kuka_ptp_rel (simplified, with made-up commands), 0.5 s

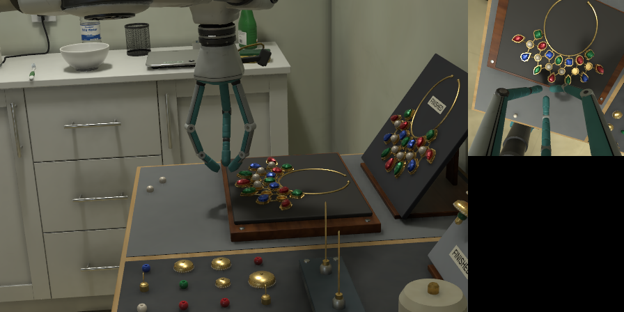R joints 102 23 -103 91 -84 80 -17, 524 7 64, 1 0 -100, -11 -99 0, 18, tips 0 -16 199, 13 8 199, -13 8 200. Torso joints 291. Base. Camera 569 -1212 489, -2 95 -32, 100 1 -4

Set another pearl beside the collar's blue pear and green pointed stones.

PTP_REL {A1 -1.02, A2 -3.89, A3 -0.84, A4 12.64, A5 -3.49, A6 -2.54, A7 13.89}
SET_torso({t1 1.2})
